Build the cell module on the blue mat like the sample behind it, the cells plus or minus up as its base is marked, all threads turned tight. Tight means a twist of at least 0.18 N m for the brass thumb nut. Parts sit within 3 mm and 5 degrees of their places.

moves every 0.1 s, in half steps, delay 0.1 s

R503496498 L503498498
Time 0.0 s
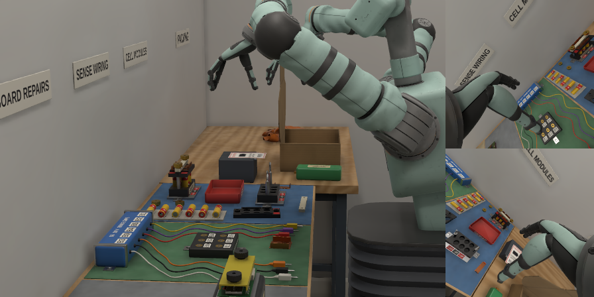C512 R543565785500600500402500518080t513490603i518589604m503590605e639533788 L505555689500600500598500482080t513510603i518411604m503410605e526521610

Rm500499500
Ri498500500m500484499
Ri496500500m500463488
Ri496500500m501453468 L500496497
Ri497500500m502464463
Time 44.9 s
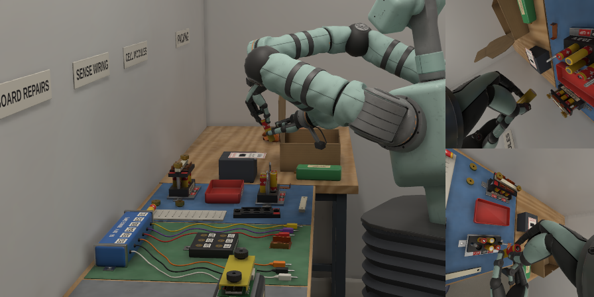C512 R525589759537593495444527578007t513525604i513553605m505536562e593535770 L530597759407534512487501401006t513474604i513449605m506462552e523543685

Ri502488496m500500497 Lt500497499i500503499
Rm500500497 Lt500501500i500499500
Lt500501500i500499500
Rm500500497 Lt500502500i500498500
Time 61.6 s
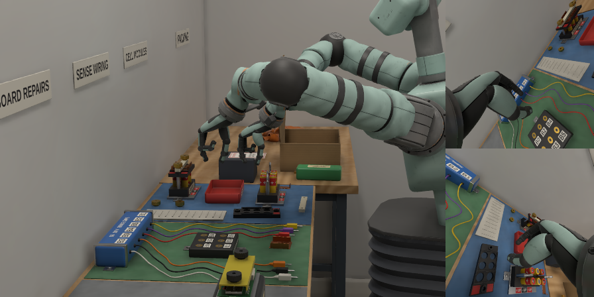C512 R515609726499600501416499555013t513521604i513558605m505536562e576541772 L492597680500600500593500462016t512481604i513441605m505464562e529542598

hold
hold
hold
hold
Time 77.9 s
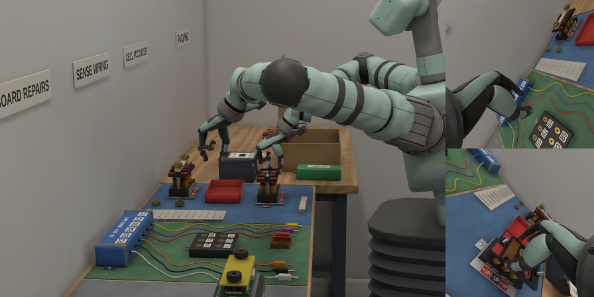C512 R528621757500600498401500510035t512507604i512572605m505538553e605556804 L492597680500600500590500457016t512481604i513441605m505464562e529542597

R501458427500458500500i500503500m500499506 L503496498501504502500
R498476400500450500500i501502500m500500505e455492473 L502498499501504502500
R497490385500448500500m500500504e440500463 L500498500500504500500
R499496378500448500500e436506458 L500498500500504500500
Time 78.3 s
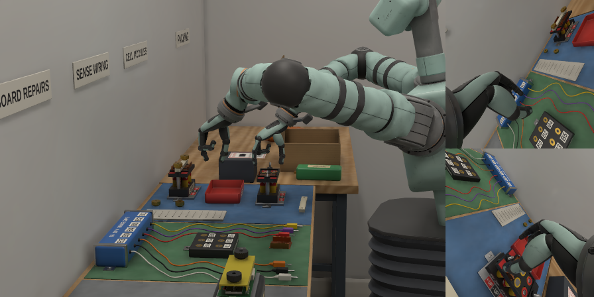C512 R527614743500600499401500483039t512504604i512575605m505536560e600554801 L492596680499600500589500455016t512481604i513441605m505464562e529543596

R498498377500448500500 L503498500500504500500
R501500377500448500500
R501504377498448501500 L503496500500504500500
R499508378498448501500
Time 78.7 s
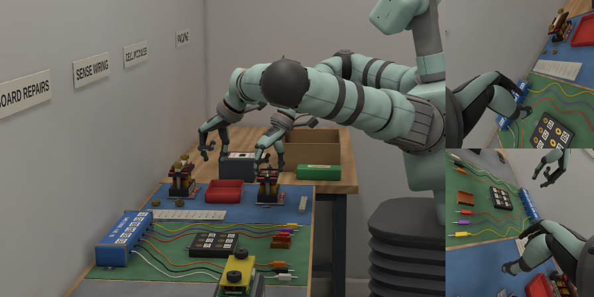C512 R526615716501600501416501446040t512503604i513575605m505536562e585555790 L492597680500600500588500452016t512481604i513441605m505464562e529543596

R499518381497448500500 L502498499500504500500
R500528383498448501500 L503498500500504500500
R500536386498450501500 L503498500500504500500
R501542394498452501500
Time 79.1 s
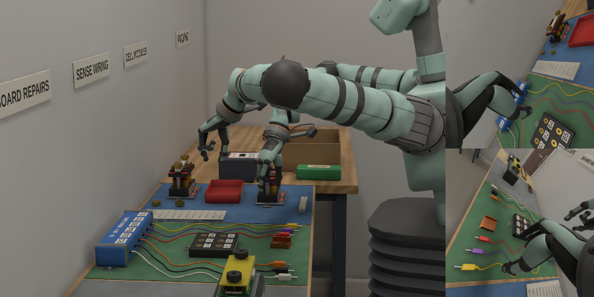C512 R526619690501600501444501417040t512503604i513575605m505536562e571562773 L492597680500600500586500450016t512481604i513441605m505464562e529543596

R504544408498454501500 L503496500500504500500
R509544436498462501500
R515542464498472501500 L502496503500502500500
R511526484498484501500 L504496505500502500500
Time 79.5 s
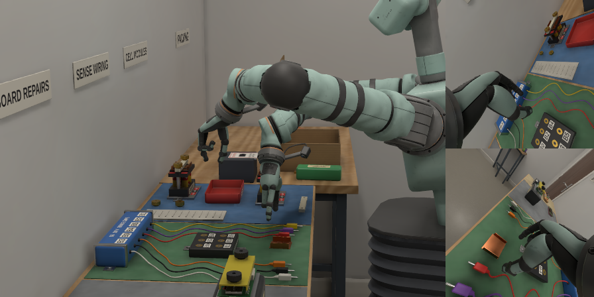C512 R526629670501600501475501403040t512503604i513575605m505536562e564575756 L491597680500600500585500447016t512481604i513441605m505464562e529543595

hold
R504498502
hold
hold
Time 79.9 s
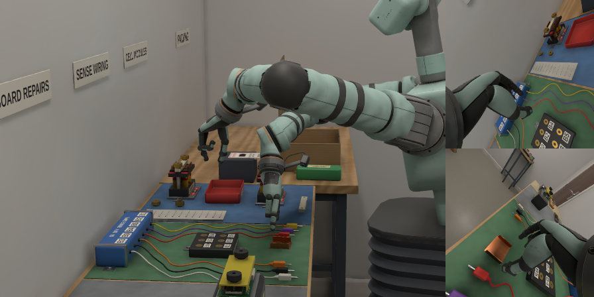C512 R527632667500600500482500402040t512503604i513575605m505536562e564578754 L492597680500600500585500447016t512481604i513441605m505464562e529543596

hold
R502498503
R504498505
hold
hold
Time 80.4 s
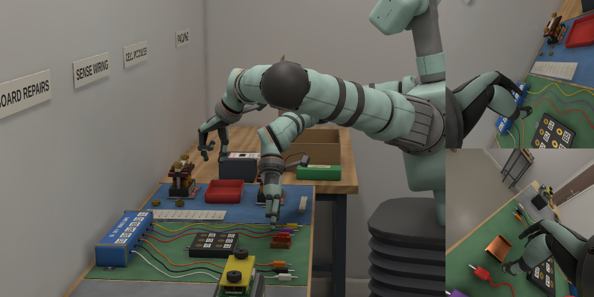C512 R527632668500600500482500402040t512503604i513575605m505536562e564578754 L491597680500600500585500447016t512481604i513441605m505464562e529543595

hold
R512520493
R522542489t501503500i500496500
R518544491
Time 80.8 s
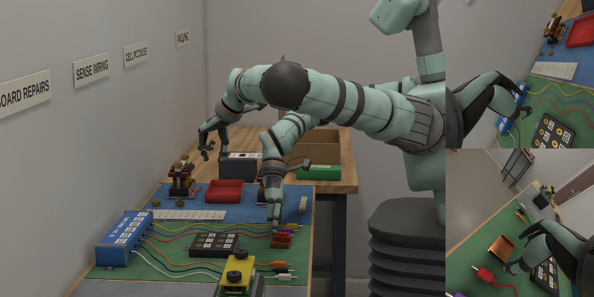C512 R529636667500600500482500402040t512503604i513575605m505536562e565580754 L492597680500600500585500447016t512481604i513441605m505464562e529543595

R511538494t500508500i500492500m500500499
R506520498t500504500i500496500m500500501
R504504502t500504500i500495500
Rt500503500i500496500m500500501
